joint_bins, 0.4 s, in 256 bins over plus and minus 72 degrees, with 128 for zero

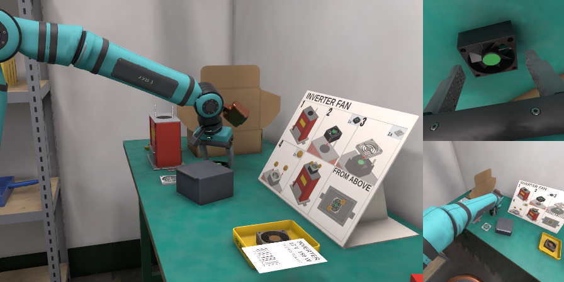R joints 21 8 106 20 50 -50, 750 -202 38, 38 13 -92, -32 95 0, 76. Camera -136 -1016 411, 70 67 -25, 69 -72 0

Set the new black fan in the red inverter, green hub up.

128 129 128 128 126 128 177
